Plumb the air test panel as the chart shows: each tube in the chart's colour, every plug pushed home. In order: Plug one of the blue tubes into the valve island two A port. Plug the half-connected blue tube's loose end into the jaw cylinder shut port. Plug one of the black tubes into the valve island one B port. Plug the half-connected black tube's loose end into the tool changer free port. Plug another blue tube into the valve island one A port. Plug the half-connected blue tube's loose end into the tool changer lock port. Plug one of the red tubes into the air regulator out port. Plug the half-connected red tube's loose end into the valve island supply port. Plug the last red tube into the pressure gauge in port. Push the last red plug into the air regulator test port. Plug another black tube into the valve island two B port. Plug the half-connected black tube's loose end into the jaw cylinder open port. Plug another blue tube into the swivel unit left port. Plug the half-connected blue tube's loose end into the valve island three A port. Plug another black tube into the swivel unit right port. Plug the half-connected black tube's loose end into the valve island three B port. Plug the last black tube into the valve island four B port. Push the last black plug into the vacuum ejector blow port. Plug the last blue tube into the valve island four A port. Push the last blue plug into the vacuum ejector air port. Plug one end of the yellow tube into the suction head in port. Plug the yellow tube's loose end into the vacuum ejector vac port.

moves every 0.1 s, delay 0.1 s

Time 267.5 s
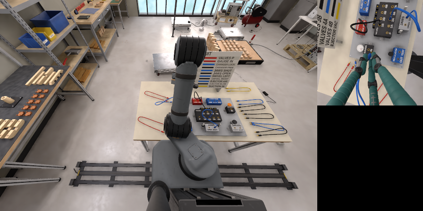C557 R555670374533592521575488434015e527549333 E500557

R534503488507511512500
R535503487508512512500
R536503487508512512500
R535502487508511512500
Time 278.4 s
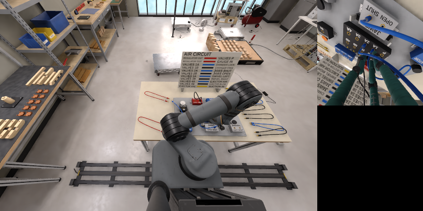C557 R605701354517587547470550419024e579580315 E500557

R498493500500515499500
R498488500499513500500
R499480500499510500500
R500472501500507500500
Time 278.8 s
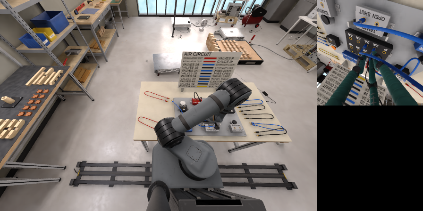C557 R604698354528587541453550427024e570577316 E500557

R501464501
R500460500
R500458501
R500459501
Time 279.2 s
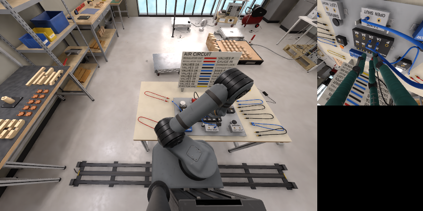C557 R604683355531587540448550431024e562564315 E500557

R500464501
R500471500
R500480500
R501487501
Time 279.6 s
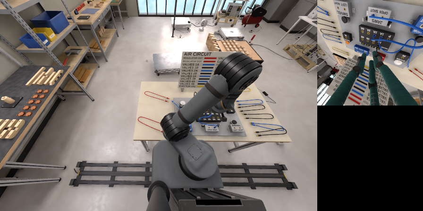C557 R604666354531587539448550431024e556549313 E500557

R500494501
R500499501500500500500
hold
R500500500
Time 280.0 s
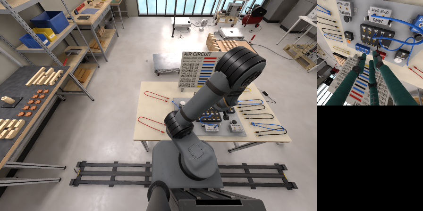C557 R604664355531587539448550431024e555548313 E500557

hold
R500495500
R500487500e499487499
R500479500e500479500
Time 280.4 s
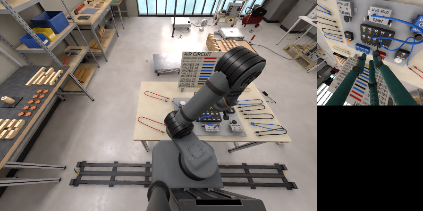C557 R604662355531587539448550431024e555546313 E500557

R501475500e501475500
R500476499e500476500
R500479500e500479500
R500486500e502485500
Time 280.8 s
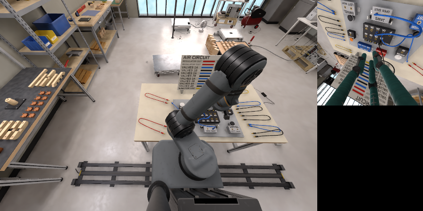C557 R604662355531587539448550431024e555546313 E500557

R500494500
hold
hold
hold
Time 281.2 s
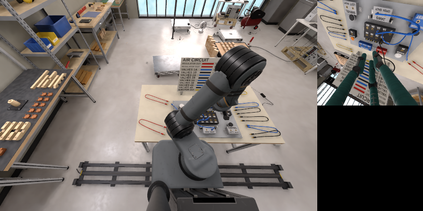C557 R604663355531587539448550431024e555547313 E500557

hold
hold
R502500500500502500500
R507500501500507501500
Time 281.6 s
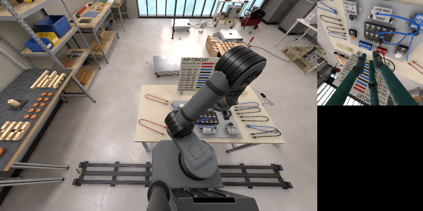C557 R604663355531587539447550431024e555547313 E500557

R512500501501513502500
R517501502502519502500
R517501504502524504500
R513501507504530506500
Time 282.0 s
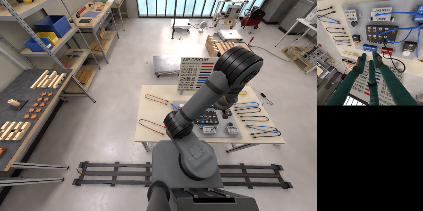C557 R610663355536587533432549445024e555549315 E500557

R508503511506534508500
R496506516507537512500e494511516
R483508523508538515500
R468510532510537519500e491513518
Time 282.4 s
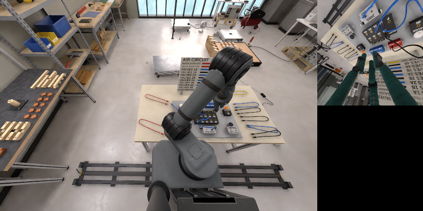C557 R609666363535592520406535500024e554553323 E500557

R455510540512536522500e490514517
R443508548512535525500e488513517
R434504554512531527500e488512517
R428498557512526529500e488511514
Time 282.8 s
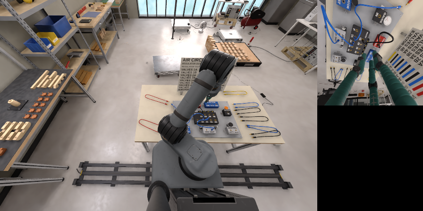C557 R590669379515596522412503547024e550558329 E500557

R428492557511522529500e488511512
R432487552510518527500e489511511
R440485543508514524500e491508509
R452484534507510520500e494507507
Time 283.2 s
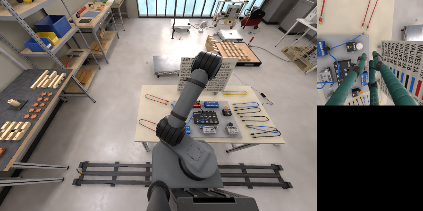C557 R556665405482591536442460571024e544564337 E500557

R467488524505506514500e494506502
R483493513503503508500
R495497504
hold
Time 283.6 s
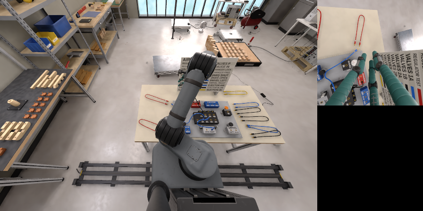C557 R546661411472587541452450572024e542565338 E500557

hold
hold
hold
R500501500
R500504500
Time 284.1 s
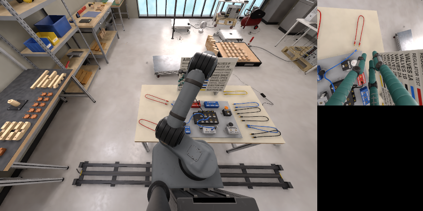C557 R546661411471586542452450572024e542565338 E500557

R500508500
R500514500
R500520500
R500527500
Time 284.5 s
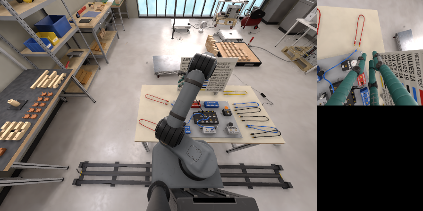C557 R546664411471586542452450572024e543567339 E500557

R500530500
R501532500
R501533500
R500533500
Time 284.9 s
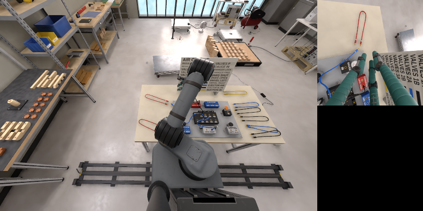C557 R546677411471586541452450572024e545575342 E500557

R500533500
R500533500501500499500
R500532500
R500533499
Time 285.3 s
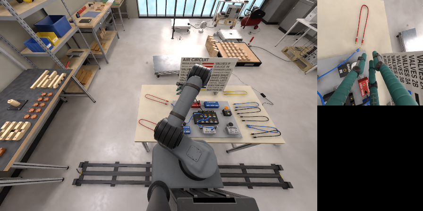C557 R546692411471586541452450572024e547585346 E500557

R500533500
R500533500
R500532500
R500532500
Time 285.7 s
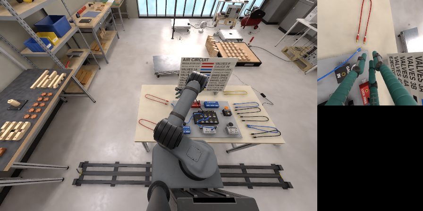C557 R546708411471586542452450572024e549600349 E500557

R501532500
R501528500
R500523500
R500516500
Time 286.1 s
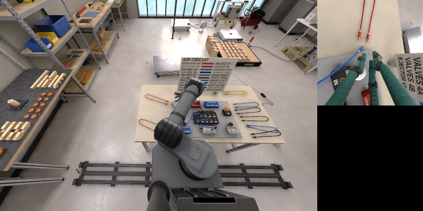C557 R546720411471586542452450572024e549609350 E500557

R500509500
R500504500
hold
R500500500
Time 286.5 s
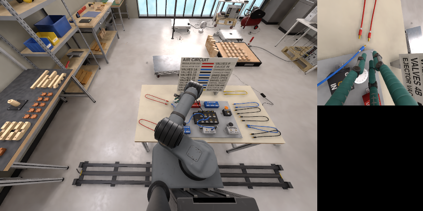C557 R546725411472586542452449571024e550614350 E500557

hold
hold
R497501500502499500500
R494502499505499499500
R489503498509499497500
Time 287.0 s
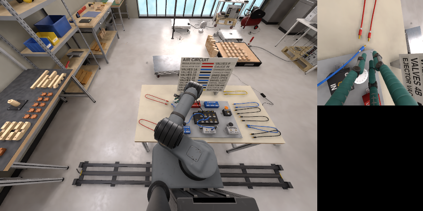C557 R545725411471585543451448570024e548615348 E500557

R484504497512499496500
R482506496514499495500
R484507497514500495500
R489510497512500496500
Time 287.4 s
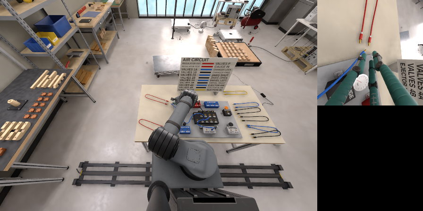C557 R539727410475578558447439559024e539625334 E500557

R493512498508500497500
R498513499504500498500
R501513499502500499500
R502510499
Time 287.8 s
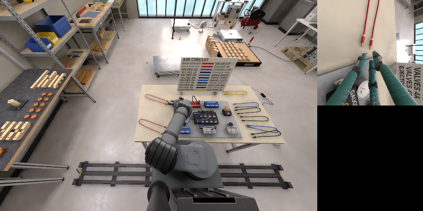C557 R536732409478573565444436553024e536634328 E500557

R501506500
hold
R500501500
hold
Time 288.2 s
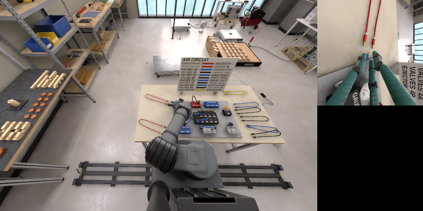C557 R537734409478572566444435552024e536636328 E500557

hold
R501502500499500500500
R501504499
R501506499499499499500
R502507499499499499500
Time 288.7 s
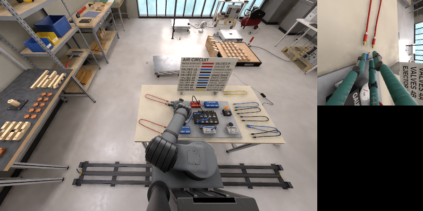C557 R537735409478573565444436553024e536636328 E500557

R502506500
R501504500
hold
hold
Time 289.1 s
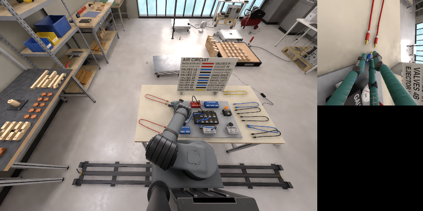C557 R538737409478573564443437553024e537637329 E500557

hold
R500502500499500500476
hold
hold
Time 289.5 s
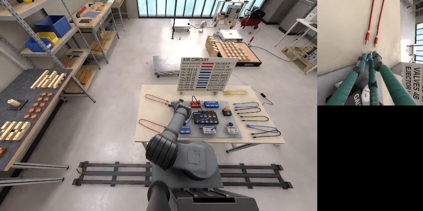C557 R538738409478574564443437553020e537637329 E500557

hold
hold
hold
hold
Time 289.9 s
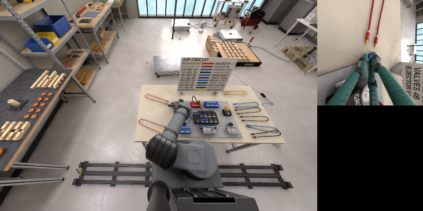C557 R538738409478574564443437553015e537637329 E500557

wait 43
R499499500
R498496500
R498490501
R498483501
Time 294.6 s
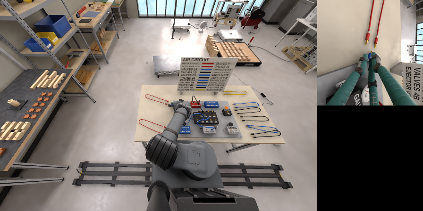C557 R537737409478574564443437553015e536635329 E500557

R497478501
R497477501
R499480501
R500486500
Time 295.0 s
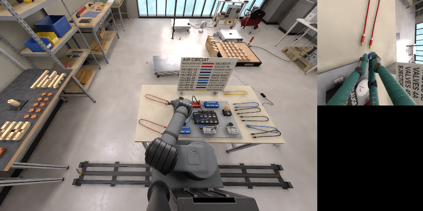C557 R536727409478574564443437553015e536627328 E500557

R499492500
hold
hold
R500500500
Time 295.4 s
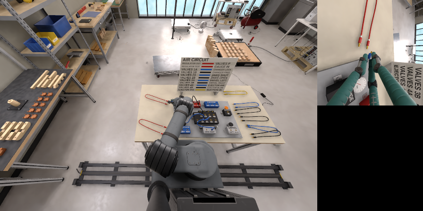C557 R536724409478574564443437553015e536625328 E500557

hold
hold
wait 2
R500495500
R500489500
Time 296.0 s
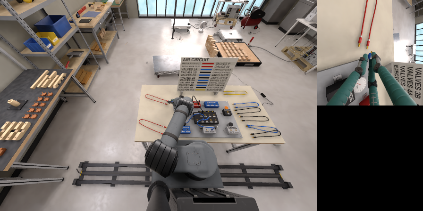C557 R536724409478574564443437553015e536625328 E500557

R500480500
R500472500
R500464500
R500459500
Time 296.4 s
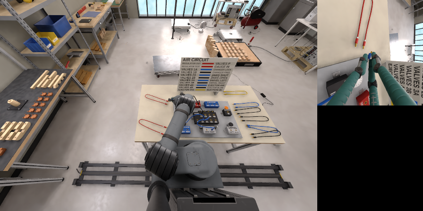C557 R536712409478574564443437553015e536613326 E500557

R500456500e500455502
R500457500e501454505
R503462501499497500500
R508469500498495499500
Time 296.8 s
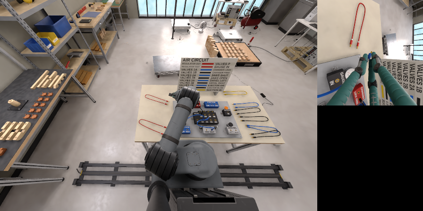C557 R536696409479574564443437553015e535600326 E500557

R515479500497491498500
R520486500496488497500
R526494500495485496500
R529498499494484495500
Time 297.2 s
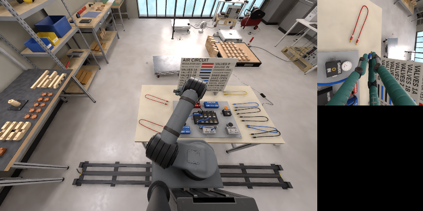C557 R543688409473578557433442547015e540589330 E500557

R531500498494483495500
R530500499495483495500
R529501499495484494500
R528501498494486493500
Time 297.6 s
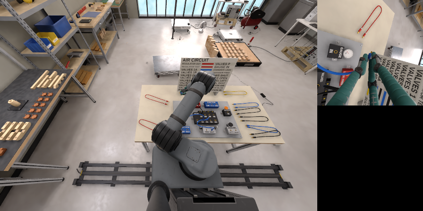C557 R556688408467584543419452533015e551588339 E500557

R525500498493488491500
R522500499493491488500
R519500500493494486500
R517500500493497484500
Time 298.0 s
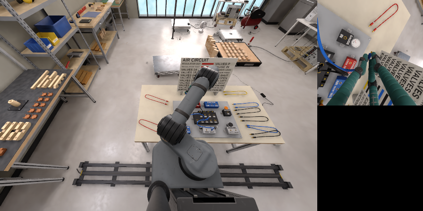C557 R567688408474592529408468522015e557588346 E500557

R515500500492498483500
R514501500492498483500
R515501501493497483500
R515501500493497483500
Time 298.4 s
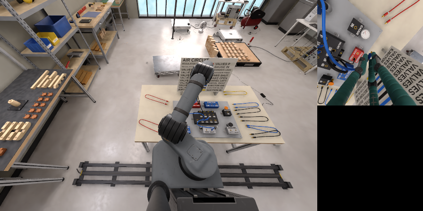C557 R574688408497598518402493521015e552585350 E500557

R515501500492498483500
R515501500492498482500
R515502500492498483500
R515502500493498483500
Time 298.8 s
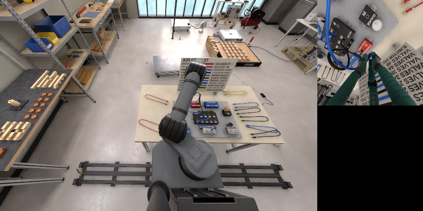C557 R582689408524597506404523516015e544588356 E500557

R515503499493498483500
R514505499493498484500
R512511500494498486500
R509519500496498489500
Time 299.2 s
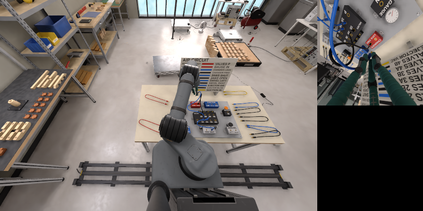C557 R587690408543590498410543510015e540594360 E500557

R506529499497499493500
R502535499e498534504
R501538500500499499500e499534503
R500537500
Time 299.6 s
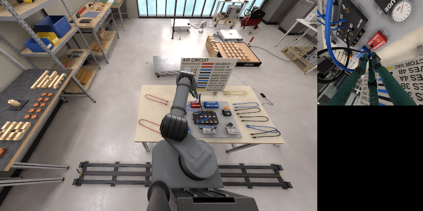C557 R589703408551586495414551508015e538607363 E500557

R499532499
R499525500
R500517500
R500510500
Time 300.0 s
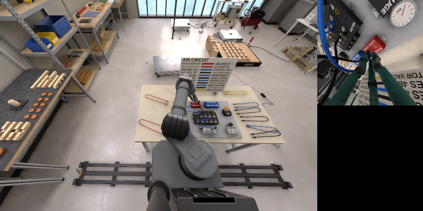C557 R590716408551586496415552507015e539617364 E500557

hold
R500501500
hold
hold
